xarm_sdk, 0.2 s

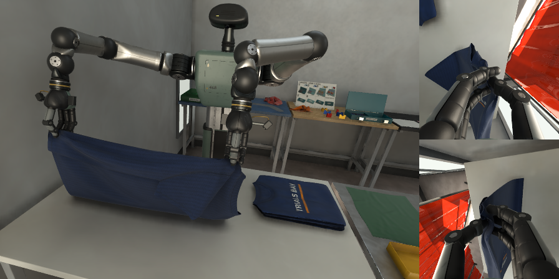R 596 -545 319, 30 -2 -95, -95 9 -30, 4, tips 0 -9 142, 23 5 143, 0 12 146, -23 5 144. L 660 55 320, 31 -4 -95, 95 -10 31, 1, tips 0 7 144, 23 10 140, 0 -11 147, -23 -1 145. Base. Camera 1259 17 645, -91 -6 -41, -9 99 6
right.set_servo_cartesian([595.8, -544.9, 319.0, -162.3, 0.4, -95.6])
right.set_gripper_position(27)
right.move_thumb(0.0, -9.3, 142.3)
right.move_index(23.0, 4.5, 143.5)
right.move_middle(0.0, 12.4, 146.2)
right.move_ring(-23.0, 5.0, 144.4)
left.set_servo_cartesian([659.9, 54.6, 320.3, 162.0, 0.3, 83.6])
left.set_gripper_position(6)
left.move_thumb(0.0, 7.2, 144.5)
left.move_index(23.0, 9.7, 140.4)
left.move_middle(0.0, -11.4, 147.5)
left.move_ring(-23.0, -0.9, 145.0)
base.move(0.0, 0.0, 0.0)

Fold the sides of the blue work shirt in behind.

right.set_servo_cartesian([595.5, -544.9, 337.9, -162.3, 0.4, -95.6])
right.set_gripper_position(0)
right.move_thumb(0.0, 8.6, 132.3)
right.move_index(23.0, 0.2, 141.6)
right.move_middle(0.0, -1.0, 141.6)
right.move_ring(-23.0, -1.5, 141.4)
left.set_servo_cartesian([659.5, 55.0, 339.4, 162.0, 0.3, 83.6])
left.set_gripper_position(0)
left.move_thumb(0.0, -15.8, 129.6)
left.move_index(23.0, 10.0, 140.2)
left.move_middle(0.0, 6.2, 140.3)
left.move_ring(-23.0, 8.8, 140.4)
